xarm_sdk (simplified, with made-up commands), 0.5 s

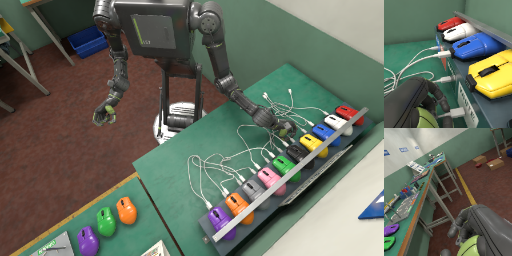R 415 -220 101, 84 35 -42, 39 -92 0, 10, tips 17 29 107, 18 65 108, 6 43 74, -10 40 66, -22 39 59. L 327 645 32, 38 43 -81, 73 -68 -2, 0, tips 17 -38 106, 19 -60 109, 6 -45 63, -10 -43 56, -22 -41 51. Base. Camera 771 296 855, -47 -13 -87, -17 98 -5
right.set_servo_cartesian([414.6, -220.0, 100.8, 179.4, -65.2, 23.2])
right.set_gripper_position(88)
right.move_thumb(17.5, 29.1, 106.6)
right.move_index(17.6, 64.8, 107.7)
right.move_middle(5.8, 43.2, 73.7)
right.move_ring(-10.0, 39.8, 66.4)
right.move_little(-21.5, 38.7, 59.5)
left.set_servo_cartesian([327.1, 644.5, 31.7, -178.9, -35.5, 46.6])
left.set_gripper_position(0)
left.move_thumb(16.7, -37.6, 106.0)
left.move_index(19.2, -59.6, 108.7)
left.move_middle(6.5, -44.5, 62.8)
left.move_ring(-10.4, -42.9, 55.9)
left.move_little(-21.8, -41.3, 51.1)
base.move(0.0, 0.0, 0.0)

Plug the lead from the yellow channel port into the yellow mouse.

right.set_servo_cartesian([431.1, -127.9, 88.6, 180.2, -55.1, 53.3])
right.set_gripper_position(90)
right.move_thumb(17.4, 28.5, 106.0)
right.move_index(17.6, 64.4, 107.6)
right.move_middle(5.7, 43.3, 73.9)
right.move_ring(-10.0, 39.8, 66.5)
right.move_little(-21.3, 38.8, 59.4)
left.set_servo_cartesian([303.3, 614.0, 60.9, -178.8, -35.7, 46.0])
left.set_gripper_position(81)
left.move_thumb(16.9, -29.9, 106.7)
left.move_index(17.0, -65.4, 107.9)
left.move_middle(6.5, -42.4, 70.7)
left.move_ring(-10.4, -41.1, 61.3)
left.move_little(-21.4, -39.8, 55.8)
